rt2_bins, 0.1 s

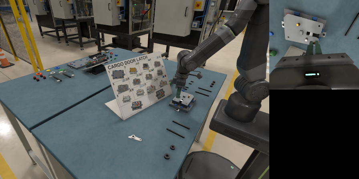R 374 143 77, 0 0 -100, -33 94 0, 7. Base. Camera 141 887 553, 51 -69 -52, -80 -60 2

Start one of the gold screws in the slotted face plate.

0 129 128 127 128 128 129 255 128 128 128
